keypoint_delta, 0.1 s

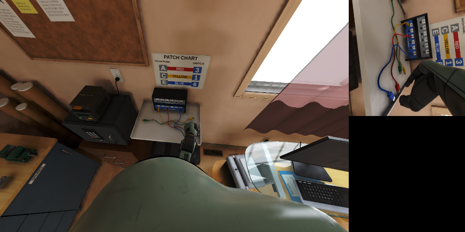R 153 762 414, 60 74 29, -34 -9 93, 15, tips 19 32 148, 20 80 150, 8 52 89, -13 48 80. Head -15 54. Camera 826, 0 81 59, 100 0 0

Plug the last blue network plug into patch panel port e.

R503506493505492508504497498t500500500i500501500m500500500r500500499
